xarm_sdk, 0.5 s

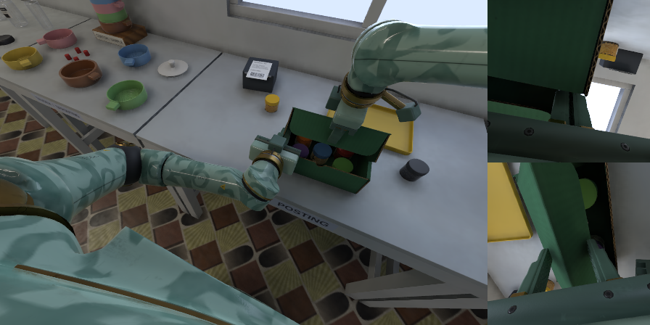R 563 -16 150, 26 1 -96, -96 -1 -26, 50. L 548 98 93, 98 1 -18, -1 100 1, 2. Base. Camera 157 32 499, 52 25 -82, 44 -90 0
right.set_servo_cartesian([562.6, -15.9, 150.0, -164.8, 0.3, -89.4])
right.set_gripper_position(384)
left.set_servo_cartesian([548.0, 97.8, 93.0, 175.8, 79.5, 176.5])
left.set_gripper_position(19)
base.move(0.0, 0.0, 0.0)

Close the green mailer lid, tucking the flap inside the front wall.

right.set_servo_cartesian([564.3, -16.8, 149.5, -164.6, 0.4, -89.6])
right.set_gripper_position(305)
left.set_servo_cartesian([547.1, 97.5, 92.3, 176.7, 79.6, 177.1])
left.set_gripper_position(24)
